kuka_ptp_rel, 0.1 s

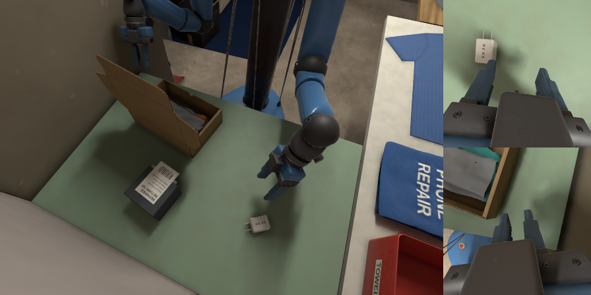R joints 26 0 135 23 -112 -34, 444 -301 133, 46 18 -87, 37 -93 0, 22. L joints 14 29 87 20 -93 -66, 669 280 97, 42 -25 -87, -80 -56 -22, 62. Torso joints 625. Base. Camera 897 267 702, -41 -23 -88, -44 90 -2

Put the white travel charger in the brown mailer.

R: PTP_REL {A1 0.04, A2 0.02, A3 -0.07, A4 0.02, A5 0.02, A6 -0.03}
L: PTP_REL {A1 1.09, A2 1.85, A3 -4.81, A4 1.85, A5 2.75, A6 -0.56}
